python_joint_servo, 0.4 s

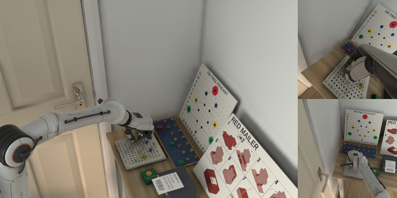R joints 4 3 109 -15 35 13, 656 -21 41, 4 12 -99, 95 -32 0, 2, tips 22 48 177, 23 81 179, 9 62 97, -14 59 86, -30 57 78. Torso joints 278. Base. Camera -246 -789 1169, 63 48 -61, 60 -80 -2
arm.servo_j([0.066, 0.056, 1.911, -0.268, 0.604, 0.226])
arm.gripper.move(0.002)
arm.move_thumb(0.022, 0.048, 0.177)
arm.move_index(0.023, 0.081, 0.179)
arm.move_middle(0.009, 0.062, 0.097)
arm.move_ring(-0.014, 0.059, 0.086)
arm.move_little(-0.030, 0.057, 0.078)
torso.move(0.278)
base.move(0.000, 0.000, 0.000)

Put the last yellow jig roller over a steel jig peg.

arm.servo_j([0.065, 0.056, 1.919, -0.268, 0.594, 0.231])
arm.gripper.move(0.000)
arm.move_thumb(0.021, 0.052, 0.175)
arm.move_index(0.023, 0.077, 0.177)
arm.move_ring(-0.015, 0.058, 0.087)
